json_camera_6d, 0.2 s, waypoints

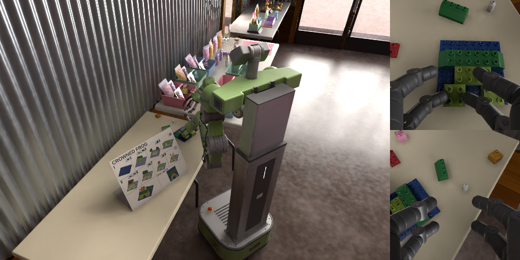R -61 -159 2098, -63 69 34, -22 -58 78, 44, tips 18 -30 147, 18 30 147, -18 30 147, -18 -30 147. L -70 12 1992, -47 39 79, 65 -46 61, 43, tips 18 30 146, 18 -30 147, -18 -18 145, -18 17 145. Base. Camera 1279, 1 -80 -60
{"right": {"position": [-0.061, -0.159, 2.098], "rotation": [-0.743, -0.422, -0.520, -0.216, -0.585, 0.782], "gripper": 0.044, "thumb": [0.018, -0.030, 0.147], "index": [0.018, 0.030, 0.147], "middle": [-0.018, 0.030, 0.147], "ring": [-0.018, -0.030, 0.147]}, "left": {"position": [-0.070, 0.012, 1.992], "rotation": [-0.599, -0.800, 0.043, 0.652, -0.456, 0.606], "gripper": 0.043, "thumb": [0.018, 0.030, 0.146], "index": [0.018, -0.030, 0.147], "middle": [-0.018, -0.018, 0.145], "ring": [-0.018, 0.017, 0.145]}, "base": [0.000, 0.000, 0.000]}

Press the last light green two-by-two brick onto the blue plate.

{"right": {"position": [-0.061, -0.158, 2.099], "rotation": [-0.747, -0.421, -0.515, -0.209, -0.586, 0.783], "gripper": 0.044, "thumb": [0.018, -0.029, 0.146], "index": [0.018, 0.030, 0.147], "middle": [-0.018, 0.029, 0.146], "ring": [-0.018, -0.030, 0.146]}, "left": {"position": [-0.072, 0.022, 1.999], "rotation": [-0.594, -0.803, 0.045, 0.658, -0.453, 0.601], "gripper": 0.043, "thumb": [0.018, 0.030, 0.146], "index": [0.018, -0.030, 0.146], "middle": [-0.018, -0.003, 0.139], "ring": [-0.018, 0.003, 0.139]}, "base": [0.000, 0.000, 0.000]}
